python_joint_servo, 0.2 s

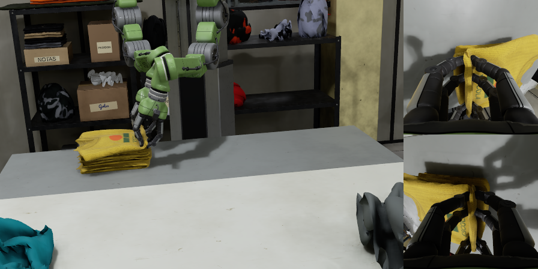R joints -58 -1 33 68 115 126 54, 376 112 89, 29 -21 -93, -68 65 -35, 2, tips 17 -5 146, 18 13 146, -18 11 146, -18 -8 146. L joints 14 -23 49 73 164 111 -93, 471 212 88, 21 -29 -93, 67 -65 36, 2, tips 20 3 146, 18 -15 146, -18 -12 147, -18 5 146. Torso joints 774. Base. Camera 1720 1420 628, -76 -59 -29, -60 80 -5
right.servo_j([-1.020, -0.009, 0.567, 1.181, 2.002, 2.191, 0.940])
right.gripper.move(0.002)
right.move_thumb(0.017, -0.005, 0.146)
right.move_index(0.018, 0.013, 0.146)
right.move_middle(-0.018, 0.011, 0.146)
right.move_ring(-0.018, -0.008, 0.146)
left.servo_j([0.252, -0.401, 0.853, 1.279, 2.855, 1.933, -1.626])
left.gripper.move(0.002)
left.move_thumb(0.020, 0.003, 0.146)
left.move_index(0.018, -0.015, 0.146)
left.move_middle(-0.018, -0.012, 0.147)
left.move_ring(-0.018, 0.005, 0.146)
torso.move(0.774)
base.move(0.000, 0.000, 0.000)

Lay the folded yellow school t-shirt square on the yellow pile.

right.servo_j([-1.019, -0.009, 0.566, 1.182, 2.011, 2.191, 0.940])
right.gripper.move(0.000)
right.move_thumb(0.018, 0.028, 0.123)
right.move_index(0.018, -0.033, 0.112)
right.move_middle(-0.018, -0.035, 0.111)
right.move_ring(-0.018, 0.037, 0.110)
left.servo_j([0.250, -0.400, 0.855, 1.275, 2.844, 1.940, -1.627])
left.gripper.move(0.000)
left.move_thumb(0.019, -0.029, 0.122)
left.move_index(0.018, 0.033, 0.112)
left.move_middle(-0.018, 0.035, 0.110)
left.move_ring(-0.018, -0.039, 0.109)
